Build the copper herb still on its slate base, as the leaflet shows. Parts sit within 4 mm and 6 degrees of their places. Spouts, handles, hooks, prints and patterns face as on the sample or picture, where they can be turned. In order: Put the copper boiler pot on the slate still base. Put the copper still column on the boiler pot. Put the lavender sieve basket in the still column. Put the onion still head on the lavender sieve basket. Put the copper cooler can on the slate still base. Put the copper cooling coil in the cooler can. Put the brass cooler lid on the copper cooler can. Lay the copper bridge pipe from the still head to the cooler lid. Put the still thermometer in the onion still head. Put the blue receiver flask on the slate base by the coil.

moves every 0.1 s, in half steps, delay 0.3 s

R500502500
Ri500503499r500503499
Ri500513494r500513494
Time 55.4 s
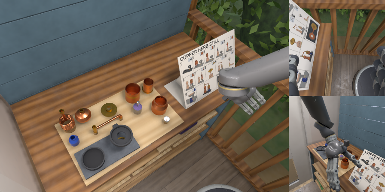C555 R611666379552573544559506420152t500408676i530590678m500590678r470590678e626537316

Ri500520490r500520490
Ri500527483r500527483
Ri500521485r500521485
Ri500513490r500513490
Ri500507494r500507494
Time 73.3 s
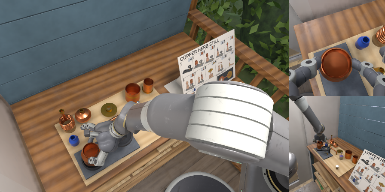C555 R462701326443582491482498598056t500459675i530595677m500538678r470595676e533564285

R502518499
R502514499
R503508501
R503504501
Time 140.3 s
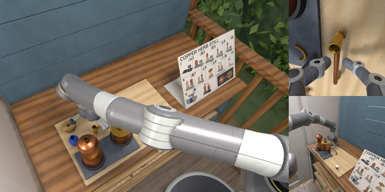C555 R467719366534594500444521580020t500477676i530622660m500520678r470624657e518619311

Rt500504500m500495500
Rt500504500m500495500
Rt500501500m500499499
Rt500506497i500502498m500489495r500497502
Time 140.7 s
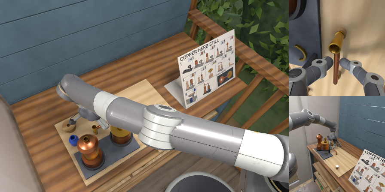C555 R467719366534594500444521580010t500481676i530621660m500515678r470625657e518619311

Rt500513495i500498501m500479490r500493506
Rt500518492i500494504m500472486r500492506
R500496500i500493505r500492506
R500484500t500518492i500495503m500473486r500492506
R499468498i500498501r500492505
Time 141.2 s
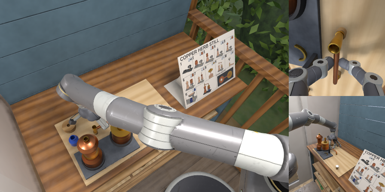C555 R467719366534594500444521580006t500483675i530617663m500512677r470620661e518619311

R497452495i500501499r500492505
R496432491i500503498r500492505
R495414485r500492504
R495404480r500492504
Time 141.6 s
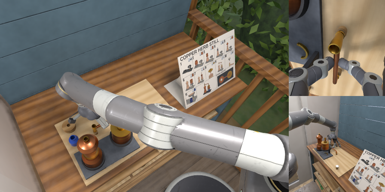C555 R467714365534594499444521580005t500483675i530604672m500512677r470610668e518614309

R494402479r500493504e504446476
R495400476e507446474
R499402471499502498500i500503498r500496503e510444475
R505404466e512442470
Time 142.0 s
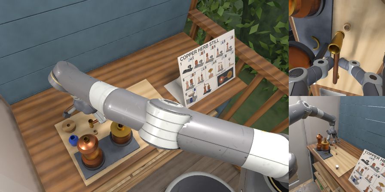C555 R466698362533594500443520580005t500483675i530604673m500512677r470601672e518604306

R511410459
R514414448499502498500
R516420438
R516438429499502498500
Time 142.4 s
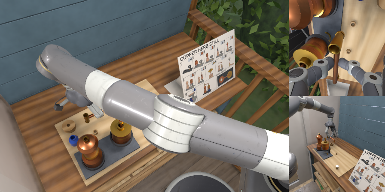C555 R466673355533594499444520580005t500483675i530604673m500512677r470596676e521587296

R513466422501504497500
R508494431
R502514454
R501518479
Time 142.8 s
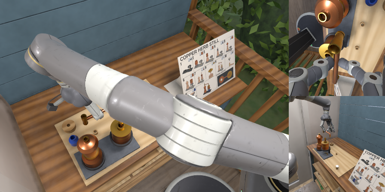C555 R470658341533594499446520581005t500483675i530604673m500512677r470596676e527574284

hold
hold
R500502500
hold
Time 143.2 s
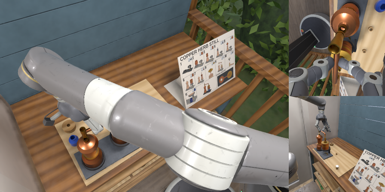C555 R470659333534594499446520582005t500483675i530604673m500512677r470595676e527574280

hold
R500512500499500498500
R500520500500500496500
R498524501e492520497
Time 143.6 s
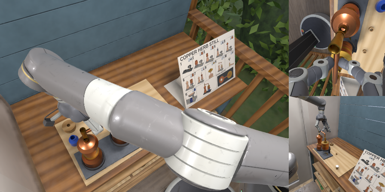C555 R470660333534594499447521582005t500483675i530604673m500512677r470595676e527574280

R498522501
R502520499
R503518501
R500512500
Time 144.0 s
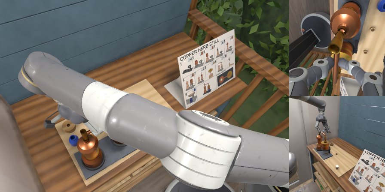C555 R470663333536593498447522582005t500483675i530605673m500512677r470595676e526577280

hold
hold
Rt500509496i500502499m500486494
Rt500501500i500501500m500499500
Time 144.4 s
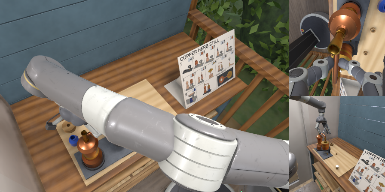C555 R470665333536593499447522582005t500483675i530605672m500512677r470595676e525578280

Rt500499500m500501500
Rt500497500m500502500
R500506500t500496500m500503500
Rt500494500i500506496m500507500r500508496
Ri500512491r500517490
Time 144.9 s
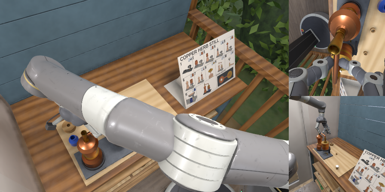C555 R470666333536593499447522582009t500481676i530605672m500514678r470595676e525579280

Rt500498500i500510493r500517490
Ri500514489r500516489
Rm500501500r500513490
R498492501i500507494r500510492
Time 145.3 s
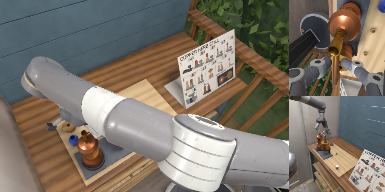C555 R470666333536593499447522582021t500476676i530609669m500520678r470607670e525579280

R496476500i500505496
R496458502i500505496r500503497
R500446509499502503500
R520450522499506512500i500505495r500501499
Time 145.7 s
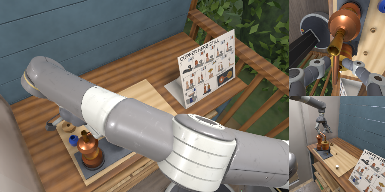C555 R470665333536593499447522582022t500476676i530617664m500521678r470622659e525578281

R552472541499512521500e549418500
R575494552499518525500t500494500i500504497m500507500e561410501
R587514557499520530500t500487500i500503497m500514500e563418500
R590530556498520532500i500504497m500512500e561428501
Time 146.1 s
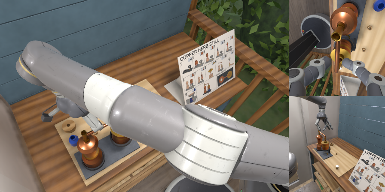C555 R472654336530595497448519583022t500476676i530621660m500521678r470624657e532566281

R591542553500520531500
R590550551499520530500
R588558548500518527500
R585564545500516527500
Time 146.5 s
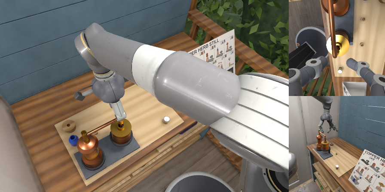C555 R490658348507599493458510590045t500465676i530625657m500533678r470624657e544551283

R583568541500516527500
R583572541499518525500e520488564
R580574540499516525500e512500574
R577576538501516524500
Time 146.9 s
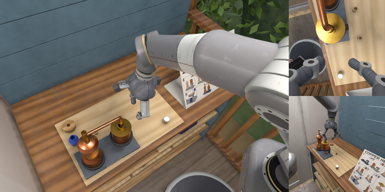C555 R509671358485599492469503595048t500463676i530624658m500535678r470624657e552544293

R578576535501516524500
R577578533499516525500
R576582531499516525500e496552614
R572582529499516525500
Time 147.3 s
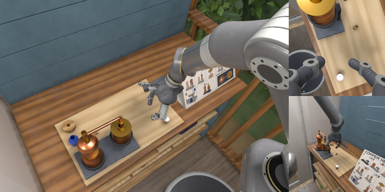C555 R526687366466594495481499598048t500463676i530624658m500535678r470624657e554546312

R567580527499516525500
R557574521499514521500
R531560513500508513500
R504542504
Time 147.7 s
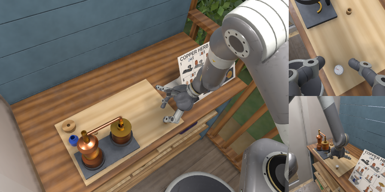C555 R540702372451587498492497600048t500463676i530624658m500535678r470624657e554555331

R496520500
hold
hold
R500502500
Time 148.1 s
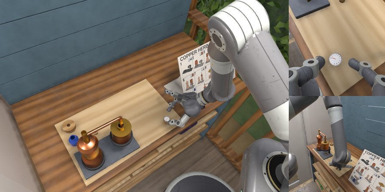C555 R547715375443582501498497600048t500463676i530624658m500535678r470624657e555570348

R497508499
R493520499500502500500
R491530500
R491534500
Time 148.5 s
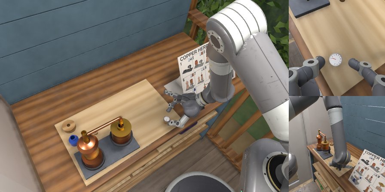C555 R547715376443582502498497600048t500463676i530624658m500535678r470624657e555570348

R492526502
R497514499
R500504500500502500500
hold
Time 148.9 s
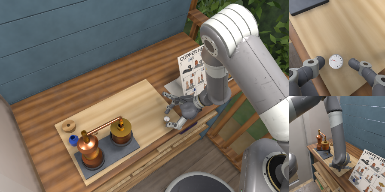C555 R545721376443582502499497600048t500463676i530624658m500535678r470624657e552576350

R500502500
Rt500505500m500495500
hold
Rm500495500
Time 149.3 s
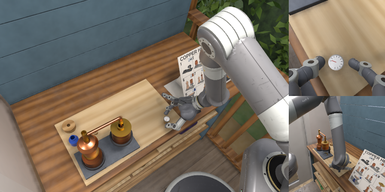C555 R545722376443582502500497600048t500463676i530624658m500535678r470624657e552576350

Rt500505500m500495500
Rt500504500m500495500
Rt500504500m500495500
Rt500504500m500495500
Rt500504500m500495500
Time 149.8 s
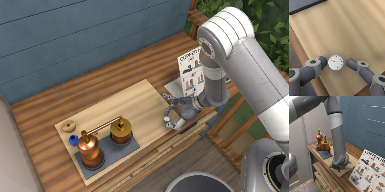C555 R545722376443582502500497600036t500469676i530624658m500528678r470624657e552576350

Rt500501500m500498499
Rt500508497i500498501m500487495r500496504
Rt500515495i500495505m500477491r500493506
Rt500518493i500492507m500472488r500493506
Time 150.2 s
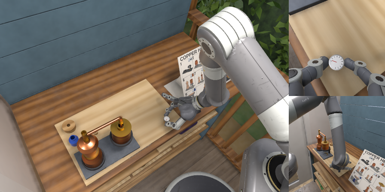C555 R545722376443582502500497600029t500472676i530624658m500524678r470624657e552576350

R500498500i500492506r500492506
R500486500t500519493i500492506m500473489r500492506
R496470497i500493505r500492506
R485452492i500494504r500492505
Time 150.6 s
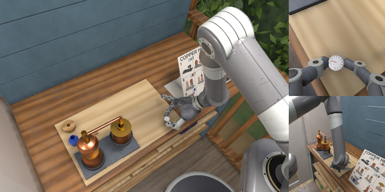C555 R545722376443582502500497600026t500473675i530615665m500522677r470617664e552576350

R472438485r500492505
R458424478i500496502r500493504
R447416475i500496502r500493504
R444412472i500496502
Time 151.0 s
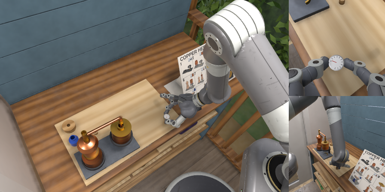C555 R542712374443582502500497600026t500473675i530608670m500522677r470607671e553565343

R442414473i500495503r500495502
R441414476498502501500
R439414477i500496502r500497501
R438416475i500499500r500497501
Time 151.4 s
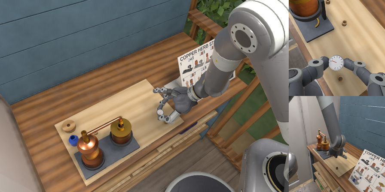C555 R530692368443582503500497600026t500473675i530602673m500522677r470599674e559547324

R436418474
R432422471i500498501r500498501
R429428466
R426434459500500500500
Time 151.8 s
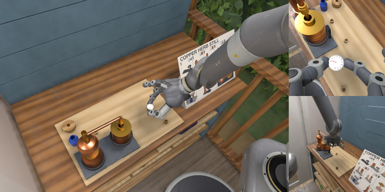C555 R516673363443582503501498600025t500473675i530599674m500522677r470595676e570535308

R423438453
R421442450
R421450448
R419458444498502501500
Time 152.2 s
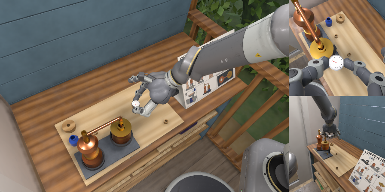C555 R500658354443582503501497600025t500473675i530597676m500522677r470595676e579529298

R416466439
R415476437
R415488437501502502500e465512461
R420504437e456518461
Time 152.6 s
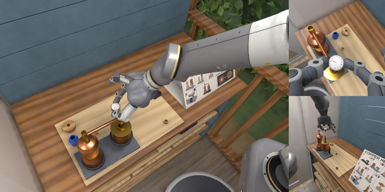C555 R482648342443582503502498600025t500473675i530597676m500522677r470595676e580528292

R430514441e458520469
R454520462e467516483
R478520482498502501500e479510493
R493514495e491504500
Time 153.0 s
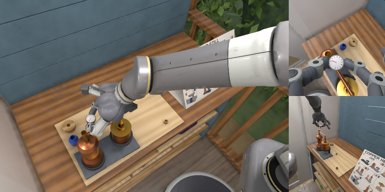C555 R467647329443582504503498600025t500473675i530597676m500522677r470595676e574530286

Re499500503
hold
hold
R503508501502496499500
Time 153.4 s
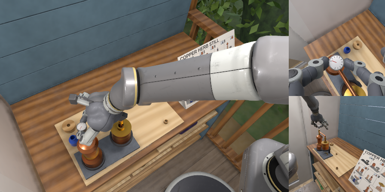C555 R462650326443582504504498600025t500473675i530597676m500522677r470595676e568533283

R503514501502494499500
R500518500
R500518500
R500518500
